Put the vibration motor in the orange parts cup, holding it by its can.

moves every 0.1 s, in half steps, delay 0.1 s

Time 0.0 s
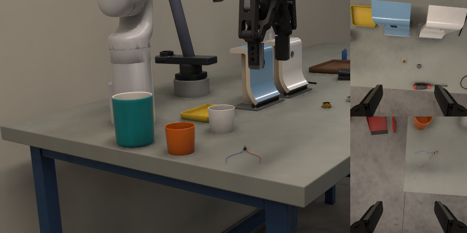C514 R533532449500600500558500582085e516413516 L585509568500600500558500582085e577407643

hold
R499502505500488500500
R497506515500470500500
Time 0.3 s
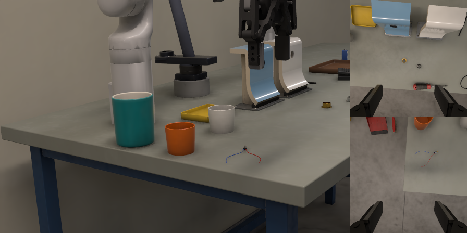C514 R533532449500600500556500583085e516413516 L585509568500600500558500582085e577407643

R497510527500454500500e468486504
R496510537500444500500e457480506
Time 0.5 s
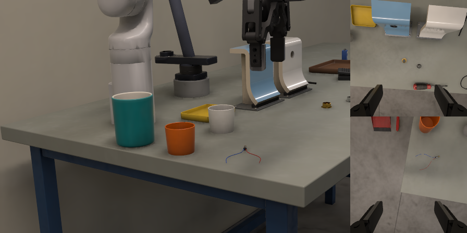C514 R533533452500600500544500590085e515412516 L585509568500600500558500582085e577407643

R493512545500438500491
R490518556500436500500
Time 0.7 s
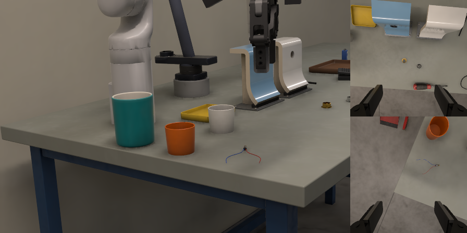C514 R532534456500600500522500598082e510410516 L585509568500600500558500582085e577407643

R490524563500436500483
R491526565500436500500
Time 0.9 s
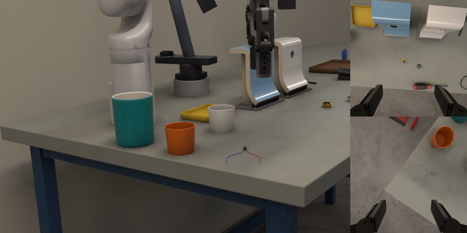C514 R531536463500600500497500600073e507408518 L585509568500600500558500582085e577407643

R491530565500436500479
R491536561500436500500
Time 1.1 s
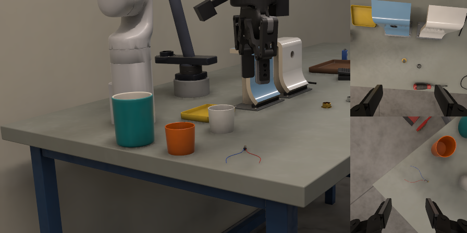C514 R530540470500600500472500596056e504407521 L585509568500600500558500582085e577407643

R492542555500436500480
R493548548500438500500e488502484
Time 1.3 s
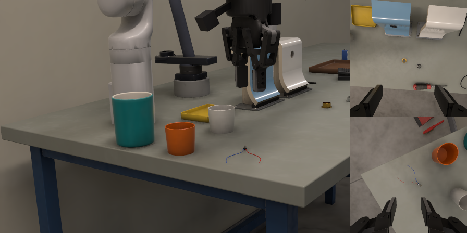C514 R529544476500600500449500586041e502406522 L585509568500600500558500582085e577407643

R495554540499438498500e493508467
R494556531499438498494e497512458
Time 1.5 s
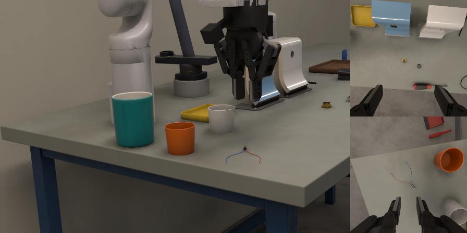C514 R528550481500600500430500571028e501406520 L585509568500600500558500582085e577407643

R495552519500436500500e499516450
R498544513500436500500e502518451
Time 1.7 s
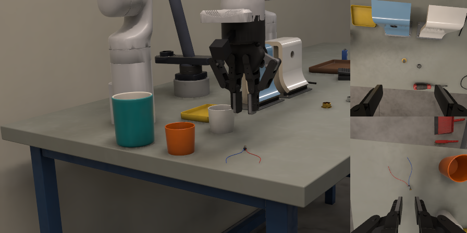C514 R528556484500600500414500552022e501408515 L585509568500600500558500582085e577407643

R501534506500446500500e504516463
R499524503502460499500e504512475
